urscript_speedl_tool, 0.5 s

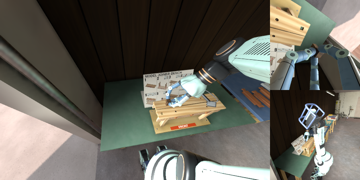R 171 365 222, -49 87 -8, -86 -49 -11, 11, tips 0 -7 145, 16 8 146, -15 7 147. Base. Head -10 52. Camera 709, 0 79 62, 100 0 0

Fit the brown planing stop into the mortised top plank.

speedl(in_tool([-0.001, -0.079, 0.141, 0.00, 0.01, 0.00]), a=5)
rq_move(255)
set_thumb([0.000, 0.000, 0.000])
set_index([0.000, 0.000, 0.000])
set_middle([0.000, 0.000, 0.000])
set_base([0.000, 0.000, 0.000])
set_head([0.00, 0.00])
